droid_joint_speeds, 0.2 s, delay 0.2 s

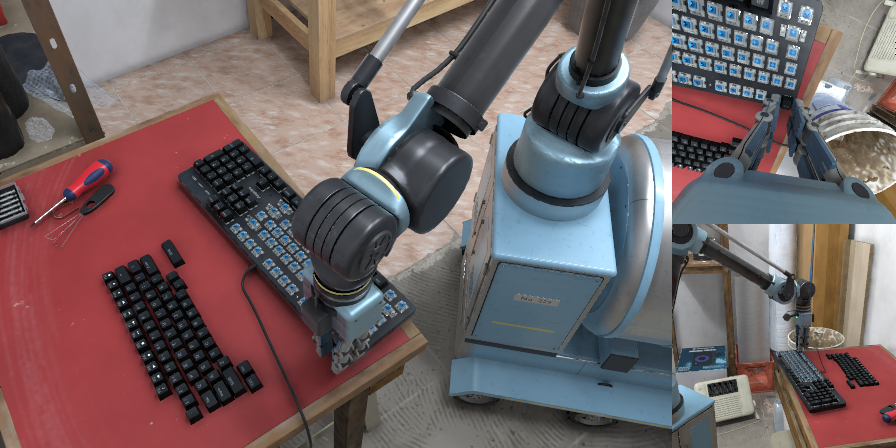R joints -58 17 122 -1 89 7, 589 529 50, 0 0 -100, -77 63 0, 18. Camera 533 871 763, 11 -60 -79, -98 -19 1

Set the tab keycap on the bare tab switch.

[0.05, 0.08, -0.25, -0.08, 0.08, -0.56, 0.73]
